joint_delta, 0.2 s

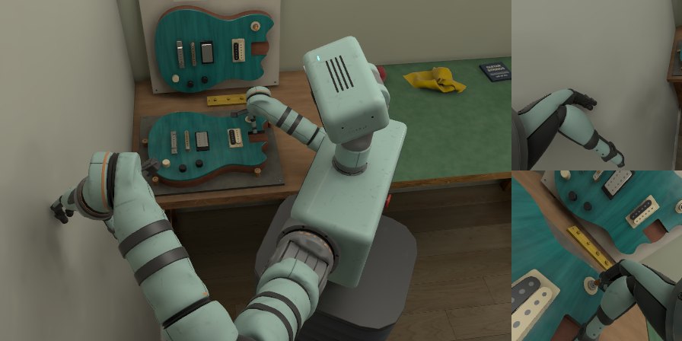R joints 4 22 10 105 26 -110 90, 394 -458 53, 0 -1 -100, 46 -89 1, 44, tips 7 -22 97, 17 34 55, 4 34 54. L joints 17 123 21 108 144 -94 61, 347 345 543, 0 0 -100, -100 0 0, 81, tips 13 10 103, 18 -89 104, 4 -90 105. Torso joints 396. Base. Camera -67 665 1223, 24 -60 -76, -92 -39 2

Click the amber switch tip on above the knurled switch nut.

R498500499495500504500497t500499500i505494494m500500500 L498503501499501502499500m500500500 B500500500
